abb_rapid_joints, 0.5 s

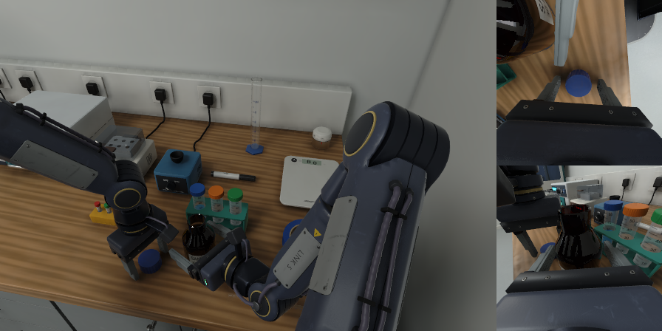R joints 2 56 3 133 131 65 -22, 410 26 59, 52 83 -21, 85 -53 0, 94. L joints -4 34 14 121 -45 40 120, 369 120 19, 0 0 -100, -91 42 0, 72. Torso joints 524. Camera 23 -154 599, 77 13 -62, 17 -99 1
T_ROB_R: MoveAbsJ [2.0,55.7,2.8,133.2,130.5,65.3,-21.6], vmax, fine, tool0;
T_ROB_R: g_MoveTo 94.0;
T_ROB_L: MoveAbsJ [-4.1,34.4,13.6,121.4,-44.6,39.9,119.6], vmax, fine, tool0;
T_ROB_L: g_MoveTo 72.0;
Set_torso [524.3];

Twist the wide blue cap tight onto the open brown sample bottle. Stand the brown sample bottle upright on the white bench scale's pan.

T_ROB_R: MoveAbsJ [2.0,55.5,2.8,133.2,130.5,65.1,-21.4], vmax, fine, tool0;
T_ROB_R: g_MoveTo 54.0;
T_ROB_L: MoveAbsJ [-4.3,34.3,13.5,121.5,-44.7,39.9,119.8], vmax, fine, tool0;
T_ROB_L: g_MoveTo 32.0;
